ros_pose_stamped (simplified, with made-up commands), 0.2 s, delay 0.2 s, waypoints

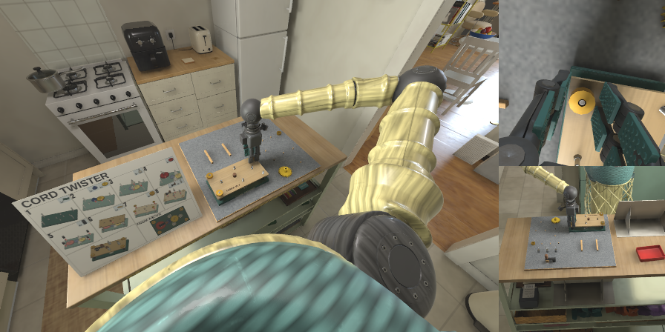R 572 -393 989, 0 0 -100, -98 20 0, 36. Base. Head -36 50. Camera 113 -47 1593, 52 -38 -76, -59 -81 0
pose: {position: {x: 0.5721, y: -0.3932, z: 0.9888}, orientation: {x: 0.631, y: -0.776, z: -0.002, w: 0.000}}
gripper: {position: 0.0357}
base: {forward: 0.0000, left: 0.0000, turn_left: 0.000}
head: {pan: -0.629, tilt: 0.868}

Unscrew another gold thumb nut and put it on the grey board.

pose: {position: {x: 0.5705, y: -0.3920, z: 0.9888}, orientation: {x: 0.637, y: -0.770, z: -0.002, w: 0.000}}
gripper: {position: 0.0000}
